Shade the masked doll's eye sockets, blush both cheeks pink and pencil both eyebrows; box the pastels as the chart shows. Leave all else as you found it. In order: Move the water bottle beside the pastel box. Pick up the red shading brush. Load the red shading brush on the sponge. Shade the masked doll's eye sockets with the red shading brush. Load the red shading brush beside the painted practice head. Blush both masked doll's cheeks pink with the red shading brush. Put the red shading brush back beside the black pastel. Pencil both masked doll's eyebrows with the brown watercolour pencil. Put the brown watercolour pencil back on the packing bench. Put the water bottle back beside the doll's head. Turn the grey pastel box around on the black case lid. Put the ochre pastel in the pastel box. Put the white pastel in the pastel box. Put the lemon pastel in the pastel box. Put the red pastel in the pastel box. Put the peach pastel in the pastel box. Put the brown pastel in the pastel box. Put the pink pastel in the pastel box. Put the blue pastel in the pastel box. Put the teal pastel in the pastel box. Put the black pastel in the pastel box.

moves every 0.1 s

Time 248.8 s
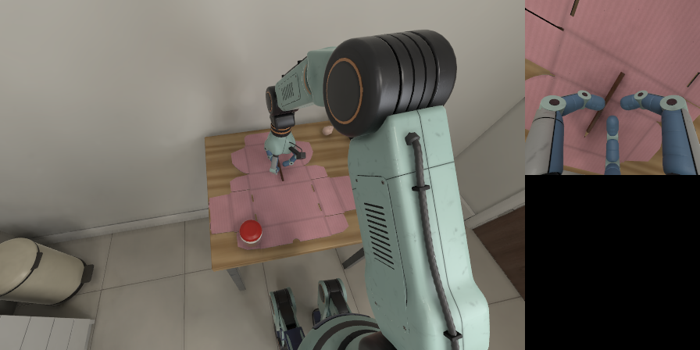C556 R513650364501599489401499485026t500480632i518510632m481511634e533537307 E490556

R491453479502503500500
R489450475502503499500
R488447474501503499500
R488447473501503500500
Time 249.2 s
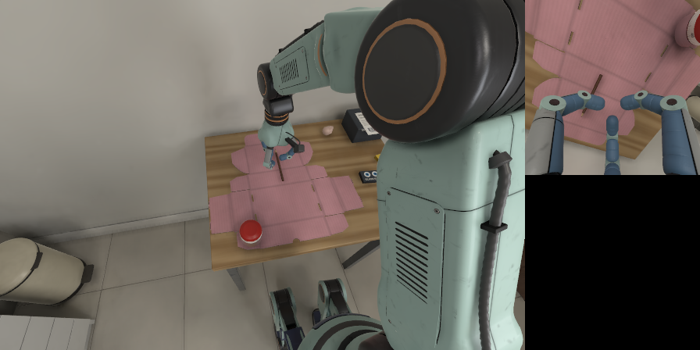C556 R508628354501600492400500490026t500480632i518510632m482510633e535522292 E490556

R489447473502503500500
R488446472502503500500
R488446473501503500500
R488446474501504500500
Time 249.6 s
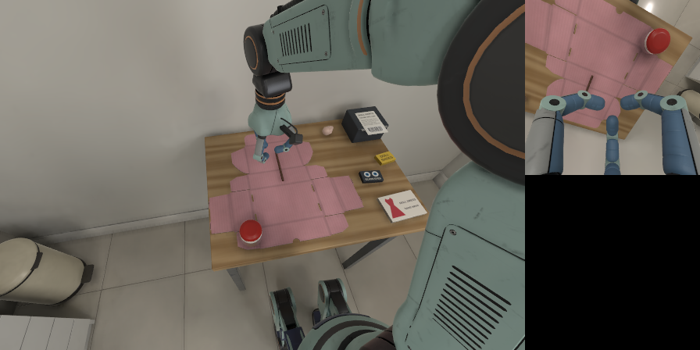C556 R503605342501600496400500495025t500480632i518510632m482510633e539511275 E490556

R488447474502504500500
R489452476
R491459480501502500500
R493470486
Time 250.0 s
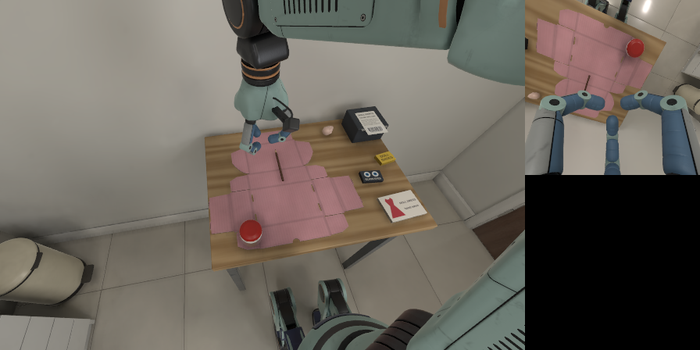C556 R499585332500600499400500499025t500480632i518510632m482510633e544506262 E490556

R496481490500501500500
R498492495
R499498499
hold
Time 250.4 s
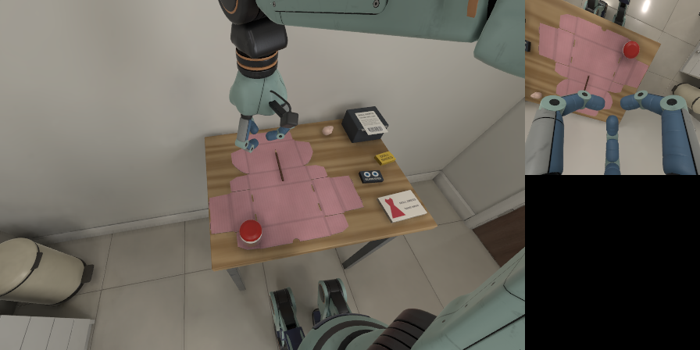C556 R498582330501600499400501500025t500480632i518510632m482510633e545506260 E490556

hold
Rt500499501i500501501m500500501
Rt500490508i508505508m492505508
Rt500472515i526515516m474515516
Rt500454514i543525514m457525514
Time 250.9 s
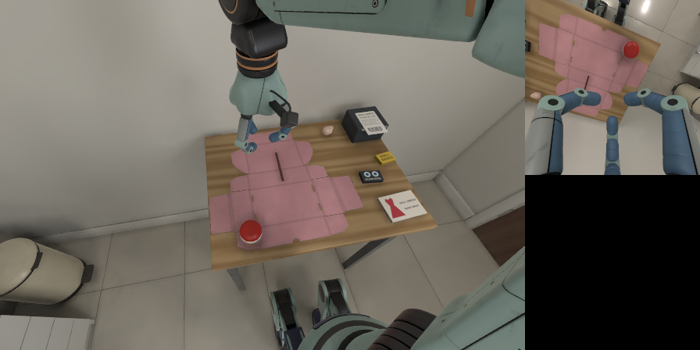C556 R498582330500600498400500500048t500468642i528516642m472516642e545506260 E490556

Rt500456506i542524505m458524505
Rt500468499i525514499m475515499
Rt500483497i513507497m487508497
hold
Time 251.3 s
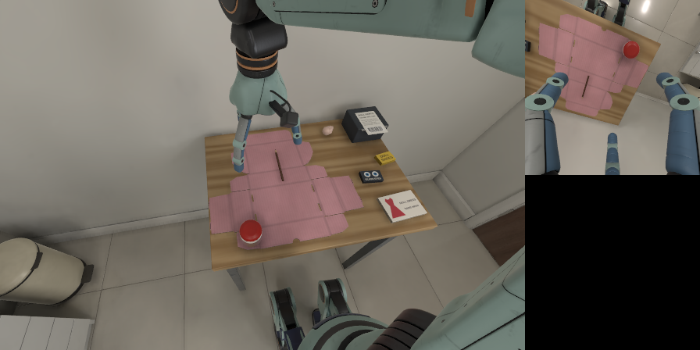C556 R498582330500600498400500500141t500421647i568539648m432539648e545506260 E490556

hold
hold
B499501502
B497504505
